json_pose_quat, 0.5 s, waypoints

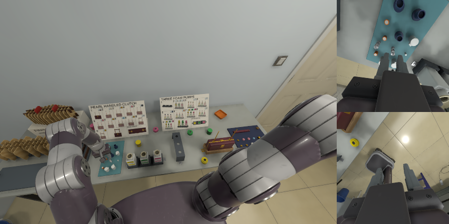R 113 -492 302, 0 0 -100, -64 -76 0, 53. L 464 300 88, -1 -1 -100, 14 -99 0, 22. Base. Camera 20 -20 911, 67 -17 -73, -24 -97 0
{"right": {"position": [0.113, -0.492, 0.302], "rotation": [0.002, 0.939, -0.343, 0.001], "gripper": 0.053}, "left": {"position": [0.464, 0.300, 0.088], "rotation": [0.003, 0.998, 0.069, -0.004], "gripper": 0.022}, "base": [0.000, 0.000, 0.000]}

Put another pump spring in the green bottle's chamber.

{"left": {"position": [0.464, 0.300, 0.061], "rotation": [0.001, 0.998, 0.069, -0.003]}}
